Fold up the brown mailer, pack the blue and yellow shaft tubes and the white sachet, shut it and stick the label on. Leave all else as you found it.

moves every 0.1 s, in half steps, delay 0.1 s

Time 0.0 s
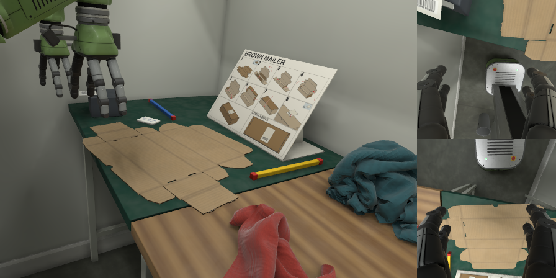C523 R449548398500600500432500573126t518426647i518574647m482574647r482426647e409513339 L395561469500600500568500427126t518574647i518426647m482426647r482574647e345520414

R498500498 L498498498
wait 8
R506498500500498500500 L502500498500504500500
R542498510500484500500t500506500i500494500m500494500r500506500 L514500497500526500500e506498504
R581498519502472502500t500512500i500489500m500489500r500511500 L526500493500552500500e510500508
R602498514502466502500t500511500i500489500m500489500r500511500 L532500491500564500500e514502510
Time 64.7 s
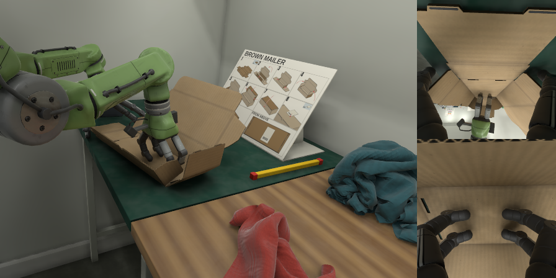C523 R482594421510599510430500572045t518470630i518530630m482531631r482469631e441537347 L441590464546575453572500569126t518586639i518414639m482400631r482603628e377537426

Li500504502
Rt500496504 Li500502501
Lr500493505
Ri500514506
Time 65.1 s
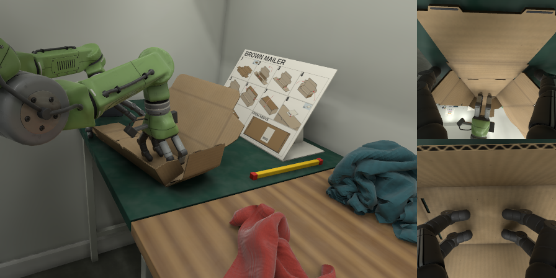C523 R482594421510599510430500572045t518470630i518530630m482531631r482469631e441537347 L441589465546575453572500569126t518583641i518420642m482405634r482599631e377537426

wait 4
Ri500515507
Rt500495504
hold
hold
hold
Ri500516507
Ri500516506
hold
Ri500517506
hold
hold
Rt500494503
hold
hold
Rt500494504i500518507
hold
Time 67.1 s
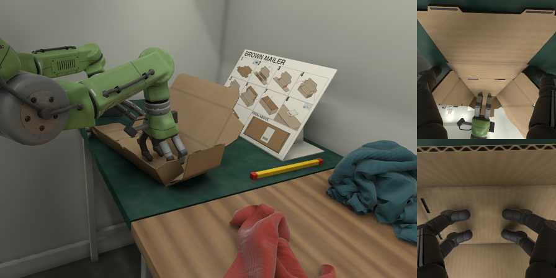C523 R482594421510599510431500572045t519469631i518531630m482531631r482469631e441537347 L441589465546575453572499569126t518582641i518420642m482405634r482598631e377537426

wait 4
Ri500519507
hold
Ri500519506
hold
hold
Ri500519506
hold
Rt499493504
hold
hold
Ri500519506
hold
hold
hold
Rt500493503
hold
Rt501493504
hold
hold
Rt500495504
Ri500517507
hold
Ri500516507
Rt500495503
L502506496498500500500
Ri500515507 L502506494488500492500t500503498i500497498
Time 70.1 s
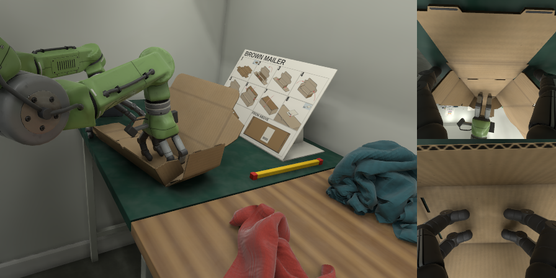C523 R482594422510599510430500572048t519468631i518533631m482531631r482469631e441537347 L441589465546575453572499569126t518582641i518420642m482405634r482598631e377537426

L502508490479502481500t500508494i500490494m500501500r500495503
Rt500496503 L504508488475502477500t500511492i500486491m500500499r500496502
Ri500515506 L506506488473500477500t500509494i500488493
Ri500514506 L508504488473500475500r500498501
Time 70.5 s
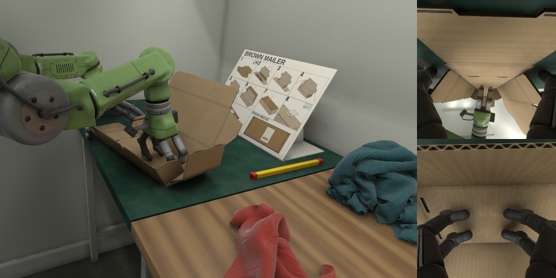C523 R482594422510599510430499572048t519468631i518532631m482531631r482469631e441537347 L441590463554563444572500569126t518589636i518413638m482406634r482596632e377537429

L510504486475500477500
Rt499497503 L508502488485500485500r500498501
hold
L504506494
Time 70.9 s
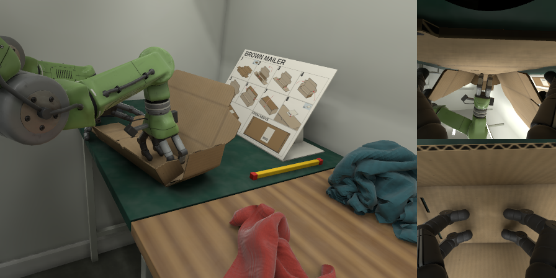C523 R482594422510599510430499572048t519468631i518532631m482531631r482469631e441537347 L443589461563545437571499570126t518594633i518406634m482406633r482595633e377536434

Ri500513506
Rt500497502 L504506494496502498500t500501499i500498499m500498499r500501500
L508502492500502502500r500502499
L514500491502504504500m500498499
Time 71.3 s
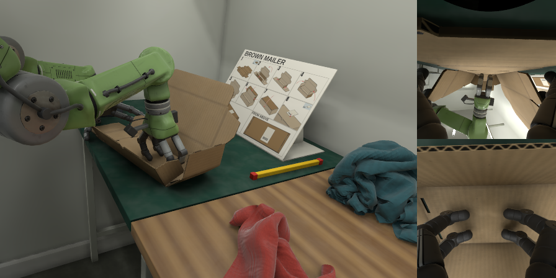C523 R482594422510599510431500572048t518468631i518532631m482531631r482469631e441537347 L443589461563546437571499570126t518595633i518406633m482405633r482594633e377536433

Rt500498502i500512506 L516500489502502504500m500499499
L516500487
L519500485
L519502483
